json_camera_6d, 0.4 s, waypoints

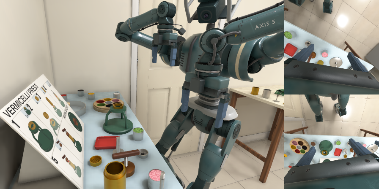R 93 -148 743, -4 95 31, 56 28 -78, 110. L 172 60 491, -4 95 31, 56 28 -78, 110. Base. Camera 417, 4 -95 -31
{"right": {"position": [0.093, -0.148, 0.743], "rotation": [0.830, -0.143, 0.540, 0.557, 0.277, -0.783], "gripper": 0.110}, "left": {"position": [0.172, 0.060, 0.491], "rotation": [0.829, -0.142, 0.541, 0.558, 0.277, -0.782], "gripper": 0.110}, "base": [0.000, 0.000, 0.000]}

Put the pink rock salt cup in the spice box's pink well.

{"right": {"position": [0.093, -0.148, 0.744], "rotation": [0.829, -0.142, 0.540, 0.557, 0.276, -0.783], "gripper": 0.110}, "left": {"position": [0.172, 0.060, 0.491], "rotation": [0.829, -0.142, 0.541, 0.558, 0.278, -0.782], "gripper": 0.110}, "base": [0.036, 0.047, 0.103]}
